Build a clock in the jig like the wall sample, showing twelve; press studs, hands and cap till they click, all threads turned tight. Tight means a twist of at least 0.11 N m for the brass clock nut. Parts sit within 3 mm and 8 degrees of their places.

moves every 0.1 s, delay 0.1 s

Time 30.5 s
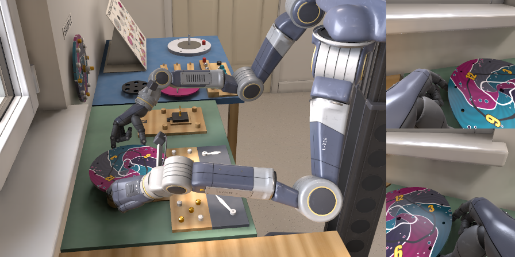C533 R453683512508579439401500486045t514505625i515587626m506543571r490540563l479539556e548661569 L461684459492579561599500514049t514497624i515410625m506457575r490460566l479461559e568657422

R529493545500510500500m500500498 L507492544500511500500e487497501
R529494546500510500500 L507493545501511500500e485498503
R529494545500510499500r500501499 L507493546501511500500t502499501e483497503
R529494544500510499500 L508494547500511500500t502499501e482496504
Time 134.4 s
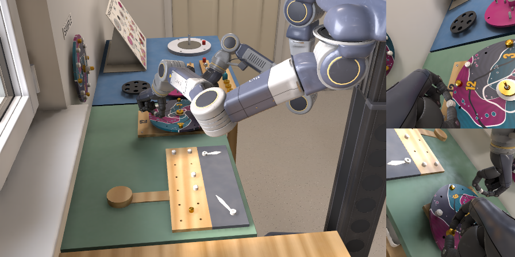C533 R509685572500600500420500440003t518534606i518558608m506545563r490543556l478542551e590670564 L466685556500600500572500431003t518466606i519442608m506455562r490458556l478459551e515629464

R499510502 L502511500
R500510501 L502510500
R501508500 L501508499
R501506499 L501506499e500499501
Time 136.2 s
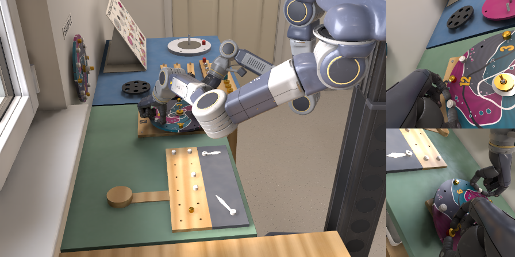C533 R509691572500600500420500440008t519531606i518563608m506545564r490543556l478542551e592670563 L466691556500600500572500431008t518469606i518437608m506456567r490460560l478460554e515630465

R499487495m500498507r500498507l501498506 L504486493m500500505r500500502
R497490486i500501500m500500506 L510485481500499500500t500501500m500501504r500500502l501501504
R494494475500499500500m500500504r500500503l500500503 L516488466500497500500m500501503r500500502l500500502
R491495465500497501500r500500502l500500502 L520491455500496500500r500500502e508508455
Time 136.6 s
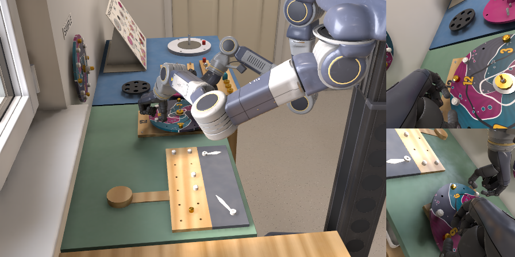C533 R508687569500600500420500440011t518528606i517566608m506543572r490541563l479539557e591670564 L469685551500600500573500432011t517472606i517434608m506456573r490460564l479461558e516631456

R490496460500497501500m500500502r500500502l500500502 L523494450500496500500m500500501r500500502l500500501e513509451
R490498459500497500500 L524497449500496499500e519511452
R490500460500497500500r500500502 L524499449499496499500e524512453
R489500460 L524500449499496500500e527510455
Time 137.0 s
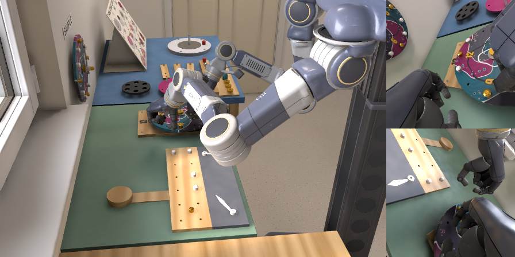C533 R504686551500600500423500436011t518528606i517566608m506543574r490541565l478539559e589670567 L479683530500600501577501436011t517472606i517434608m506457574r490460566l479461559e525636435

R489500460500498501500 L524501449499496500500e532508456
R489500460500497500500 L524502449499497499500e536506457
R490501461500497500500 L524504449499497499500e540504459
R490503461500497501500 L524506449500496499500e544501460
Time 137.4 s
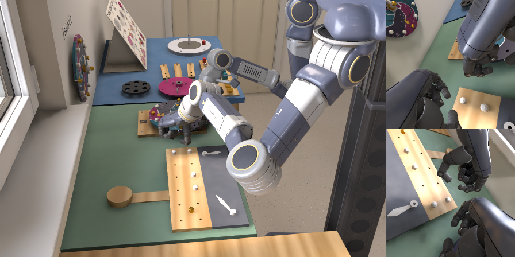C533 R499686534500600501425501434011t518528606i517566608m506543574r490541566l478539559e581670571 L490683508500600500581501441011t517472606i517434608m506457574r490460566l479461560e542639416

R491504465499497501500 L521508454500496499500e543498466
R494506474 L517512463499497499500e537497475
R496507485 L512513477e525497485
R499509494 L506512491e511500494
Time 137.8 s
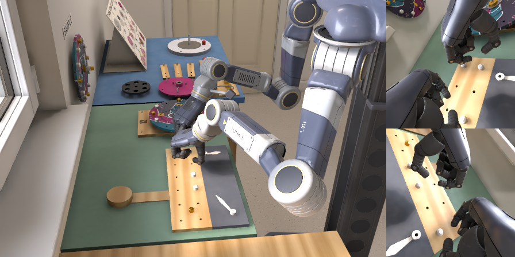C533 R496688520500600500427500431011t518528606i518566608m506543574r490541566l478539559e575669572 L499688490500600501584500445011t517472606i517434608m506457574r490460566l479461560e559638406

R500507500500500500500 L502508499e503502500
Le500501501
R501500501
L501500500
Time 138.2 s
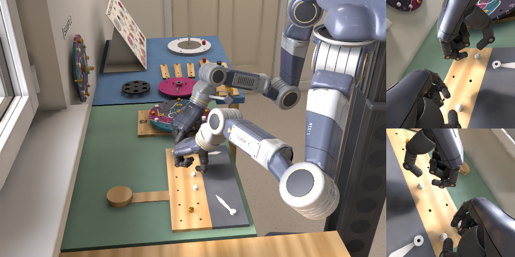C533 R495691519500600500427500431011t518528606i517566608m506543574r490541566l478539559e576669572 L499690489501600500584500445011t517472606i517434608m506457574r490460566l479461560e560639406

L501500500
hold
hold
R501500502 L501500502
hold
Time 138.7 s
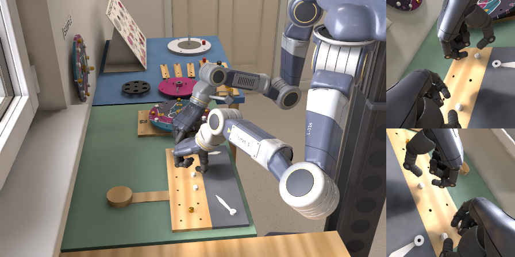C533 R496691519500600500427500431011t518528606i518566608m506543574r490541566l478539559e576669572 L499691489501600500584499445011t517472606i517434608m506457574r490460566l479461560e559639406

L501499502
hold
hold
R501504501 L502506500500500501500i500501500
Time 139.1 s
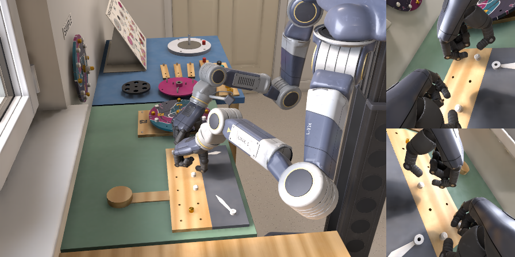C533 R496691519500600500427500431011t518528606i518566608m506543574r490541566l478539559e576669572 L499690489501600500584499445011t517472606i517434608m506457574r490460566l479461560e559639406

R502510501500499500500t500503499i500497499m500500499r500500499 L503512499t500497499i500503499m500500499r500500499l500500499
R502513501t500502500i500498500m500501500r500499500 L502513500t500499500i500501500m500499500r500500501l501500500
R501512500i500498499 L501512500t500497499i500502499m500500499r500500499
R500509500t500499500i500500501m500500501 L501510500t500501500i500500501m500500501r500500501l500500501
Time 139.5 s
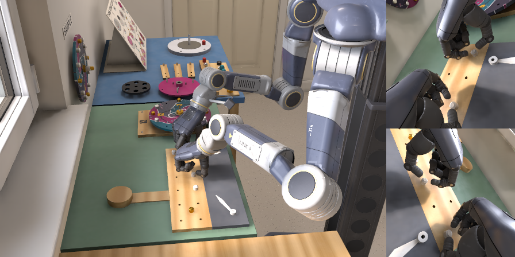C533 R496696520500600500428500431009t518530606i518564607m506544574r490540566l478539559e579670571 L500696489500600500583500445009t517470606i518435608m506456574r490460566l479461559e561641407

R501507500t500499500 L501507500t500499500i500502499m500500499r500500499l500500499
Lt500500501i500500501m500500501r500500501l499500500
L501501500t500500501i500500501
Rt500504500i501496500 Lt500497501i500503501l500500501
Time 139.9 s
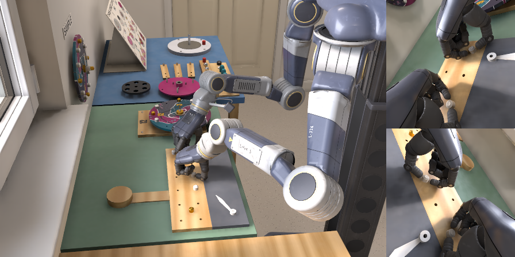C533 R496697520500600500428500431009t518529606i518564608m506543575r490540566l478539559e579670571 L500698489500600500584500445008t517470606i518436607m506457574r490460566l478461559e562642407

Ri501495500 Lt500496500i500504500
Rt499504500i500495500 Lt500496500i500505500
R501501501t500503500i500496500 Lt500497500i500505501
Rt500500501i499500500 Lt500502500i500500501
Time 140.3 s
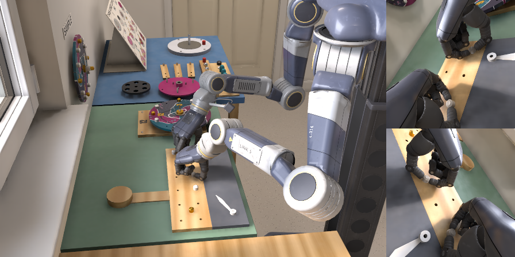C533 R496697519500600500428500431003t517533606i518560607m506543575r490540566l478539559e579670571 L500697489500600500584500445003t517466607i518440608m507457574r490460567l479461560e562642407

Rt500500499i500499499m500500499r500500499 Lt500500499i500502499m500500499r500500498l500500499
Rt501502498i501496498m500500497r500500497l501500498 Lt501497497i501503497m500500497r500500497l501500497
Rt501504498i501495498 Lt501495497i501505497
Rm500500497r500500497l501501497 Lm500500497r500500497l501499497
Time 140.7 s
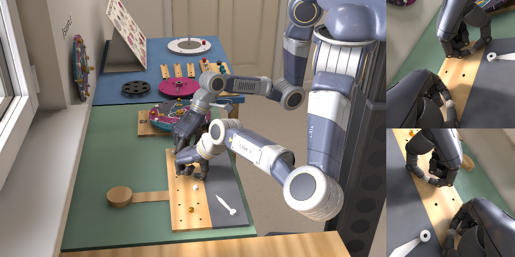C533 R496698520500600500428500431003t518533605i519559607m506543572r490540564l479539558e579670571 L500698489500600500584500445002t518466605i519441606m507457572r490460564l479461558e562642407

Rt500505498i501494498m500500497r500500497 Lt501495499i501505499m500500497r500500497l501500497
Rm500500497r500500497l501500498 Lm500500497r500500497
Rm500500497r500500497l500500498 Lm500500497r500500497l500500498
Ri501494498m500500497r500500497l500500498 Lt500495498m500500497r500500497l500500498
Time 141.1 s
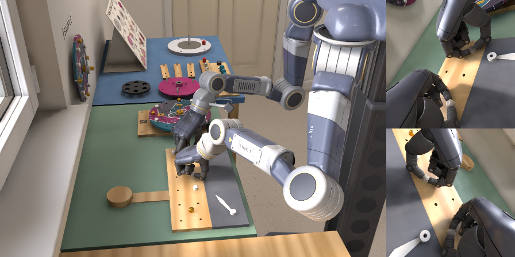C533 R496698520500600500428500431002t518534606i519559607m507544569r490540561l479540555e579670571 L500698489500600500584500445002t518466606i519441607m507457569r490460561l479461555e562642407

Rm500500497l500500498
R502499500m500500497r500501498l500501498 L501499501i500506498m500500497r500499497l500499498
R502498500 L501497501
R501494500m500501498r500501498l500501498 L501493501
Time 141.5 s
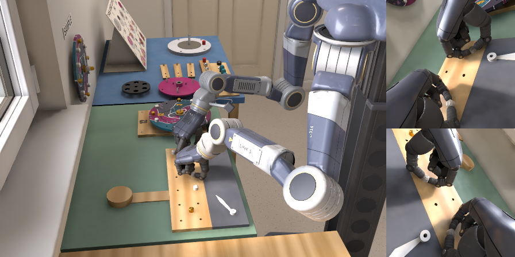C533 R496697520500600500428500431002t518534606i519558608m507544565r490540558l478541552e579670571 L500697489500600500584500445002t518466606i518442608m507457565r491459557l479460552e562642407

R500488502 L501489501i501506497m500499498r499499499l500499499
R499481509500503501500 L502485506500501500500
R496477519500507500500m500501499r500502499 L502483514500503500500
R491478531500512500500 L501483525500506500500m500499499r500498499e475499510
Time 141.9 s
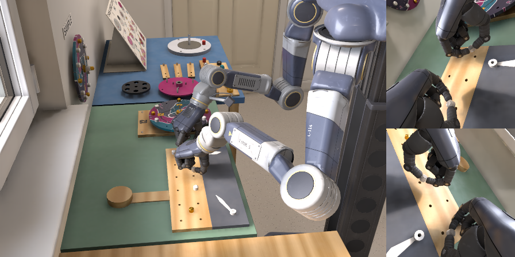C533 R495690523500600500425500434003t518534606i519558608m507545564r490541556l478541551e578670571 L500691492500600500582500443002t518466606i518442607m507456563r490458556l478459551e559641407

R488481542500516500500 L501484535500508500500e467500517
R488485547500518500500 L501486540500509500500e466501523
R487487547500519500500 L502489542500509500500e467500526
R487490546500518500500 L502491542500509501500e468499528
